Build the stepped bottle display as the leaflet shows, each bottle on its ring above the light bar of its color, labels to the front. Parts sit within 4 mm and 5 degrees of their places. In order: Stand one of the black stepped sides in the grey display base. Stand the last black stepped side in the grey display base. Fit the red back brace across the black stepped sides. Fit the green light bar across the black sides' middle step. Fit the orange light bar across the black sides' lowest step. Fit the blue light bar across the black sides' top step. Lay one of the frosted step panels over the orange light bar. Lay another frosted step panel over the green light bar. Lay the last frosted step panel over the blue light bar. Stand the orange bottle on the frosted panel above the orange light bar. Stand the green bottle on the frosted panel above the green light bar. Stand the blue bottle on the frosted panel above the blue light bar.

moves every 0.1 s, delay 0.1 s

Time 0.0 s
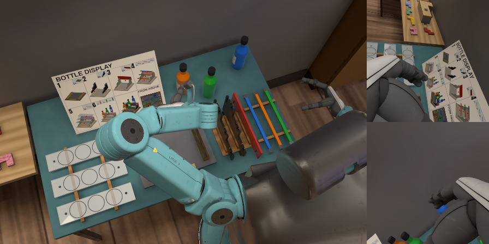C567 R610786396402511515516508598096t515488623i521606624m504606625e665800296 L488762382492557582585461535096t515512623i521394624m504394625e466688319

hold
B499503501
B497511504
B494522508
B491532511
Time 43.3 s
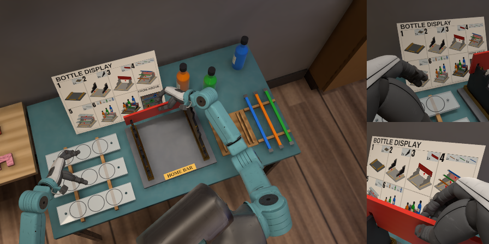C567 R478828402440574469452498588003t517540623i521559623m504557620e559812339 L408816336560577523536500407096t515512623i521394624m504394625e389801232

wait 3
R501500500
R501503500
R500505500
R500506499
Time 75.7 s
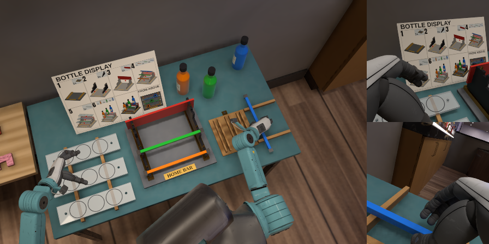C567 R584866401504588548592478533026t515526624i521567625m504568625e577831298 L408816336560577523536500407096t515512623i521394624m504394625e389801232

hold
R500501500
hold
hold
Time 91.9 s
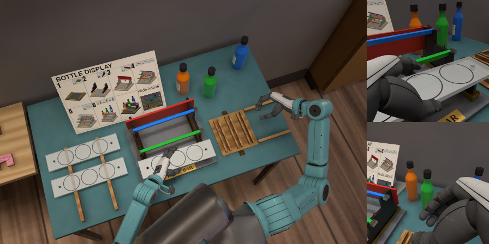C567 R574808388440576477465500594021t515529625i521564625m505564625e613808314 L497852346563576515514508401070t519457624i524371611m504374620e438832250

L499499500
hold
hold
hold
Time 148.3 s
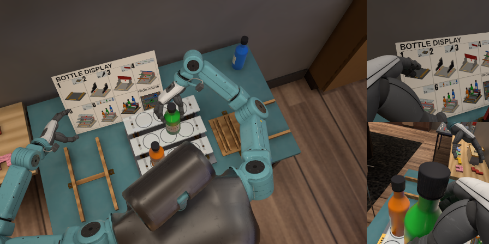C567 R490802378518586452404504473050t516515627i526579627m504581625e559791380 L401808368561576522534500406092t518477624i524371611m504368618e368772262

R490515492500486500500e487493504
R492516499500492500500e491497501
R495515504500497500500
R498509504
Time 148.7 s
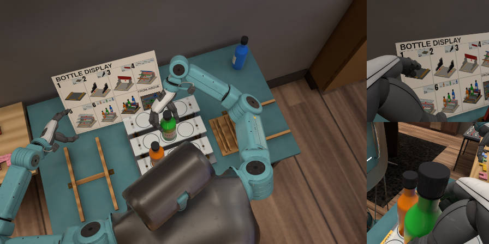C567 R487808376526586455410505457050t516515627i526579627m504581625e555789381 L400808368561576522534500406092t518477624i524371611m504368618e368772262

hold
hold
hold
hold
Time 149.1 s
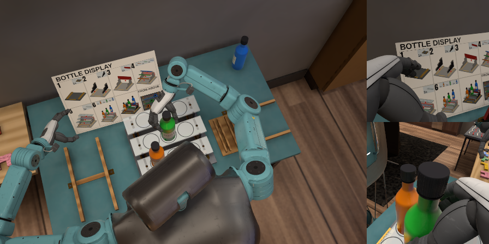C567 R486811377526586455410505457050t516515627i526579627m504581625e555790380 L401808368561576522534500406092t518477624i524371611m504368618e368772262

hold
hold
R499497500
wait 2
R500499500
hold
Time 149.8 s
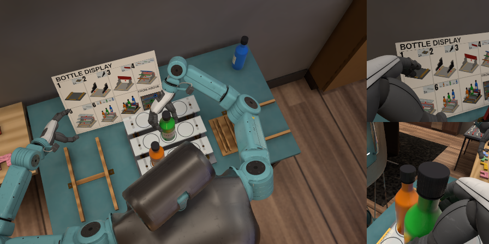C567 R486810377526586455410505457050t516515627i526579627m504581625e555790380 L401808368561576522534500406092t518477624i524371611m504368618e368772262

R500499501
R501499502500502500500
R501499503499503501500
R501500503499504501500
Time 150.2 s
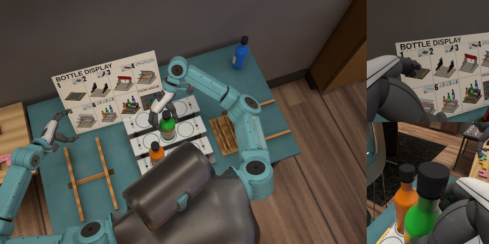C567 R486811377525586455409505458050t516515627i526579627m504581625e555790380 L400808368561576522534500406092t518477624i524371611m504368618e368772262

R500499503499503500500
R500499503499503500500
R500501502
R500504500
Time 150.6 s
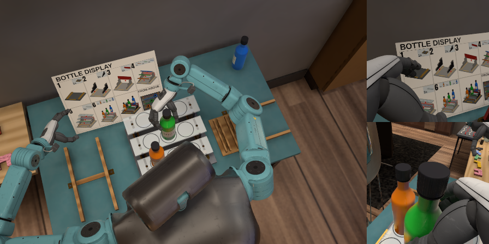C567 R486811378523585452407503463050t516515627i526579627m504581625e556790380 L400808368561576522534500406092t518477624i524371611m504368618e368772262

R500504500
R500504500
R500504500
R500504500
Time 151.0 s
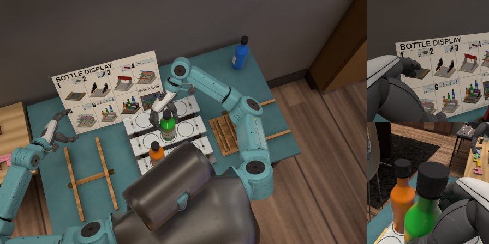C567 R487814378522585452407503463050t516515627i526579627m504581625e557791379 L401808368561576522534500406092t518477624i524371611m504368618e368772262

R500503500
hold
R500500500
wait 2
R500502499t501519498i499491499m500491498
Rt500505500i500497500m500497500
Rt500499500i500501500m500501500
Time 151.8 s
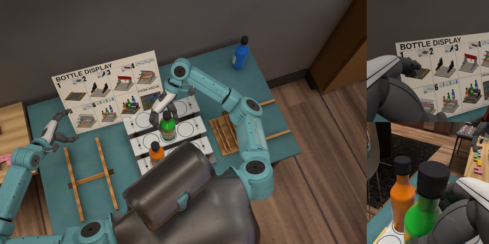C567 R486815378522585452407503463050t517515627i526579627m504581625e557792379 L401808368561576522534500406092t518477624i524371611m504368618e368772262

Ri500502500m500502500
Rt499499501i500502500m500502500
R500500500t499499501i500503500m500503500
R498494504t499490499i499507499m500508500
R496486508t499482497i498510499m500513500
